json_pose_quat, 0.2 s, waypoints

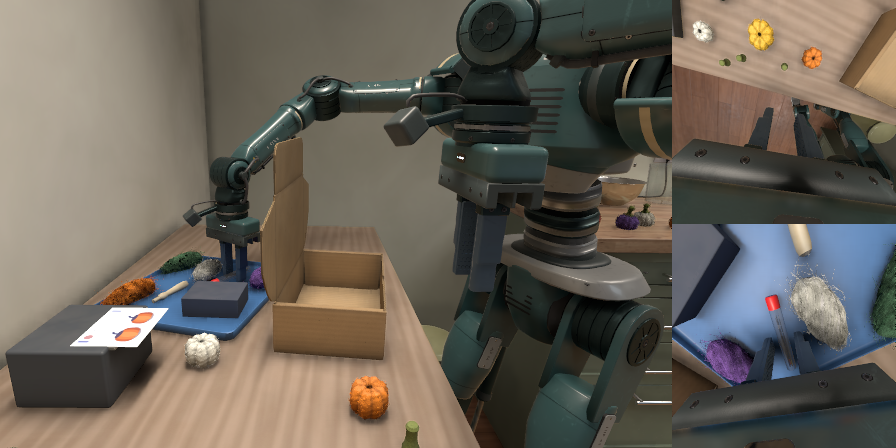R 547 -274 16, 0 -1 -100, 58 -81 1, 28. L 384 247 198, 0 -1 -100, -28 -96 1, 30. Base. Camera 641 536 337, -36 -90 -26, -93 36 2
{"right": {"position": [0.547, -0.274, 0.016], "rotation": [0.004, 0.953, 0.304, 0.000], "gripper": 0.028}, "left": {"position": [0.384, 0.247, 0.198], "rotation": [0.005, 0.990, -0.141, 0.002], "gripper": 0.030}, "base": [0.000, 0.000, 0.000]}

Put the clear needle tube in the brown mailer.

{"right": {"position": [0.547, -0.273, 0.017], "gripper": 0.009}, "left": {"rotation": [0.003, 0.991, -0.137, 0.001]}}
